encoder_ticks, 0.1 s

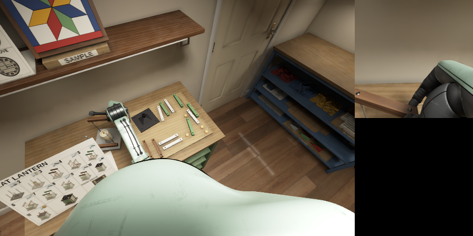R joints -13 15 101 3 -71 37, 683 193 181, 11 45 -89, 97 -25 -1, 4, tips 19 40 148, 21 72 150, 8 55 76, -14 51 67. Torso joints 781. Base. Camera 97 -23 899, 52 -18 -83, -33 -95 0
1902,2219,3193,2087,1238,2469,4,19,40,148,21,72,150,8,55,76,-14,51,67,781,0,0,2048

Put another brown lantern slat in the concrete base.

1903,2212,3175,2088,1263,2468,0,22,55,143,23,57,145,8,54,76,-14,51,67,781,0,0,2048
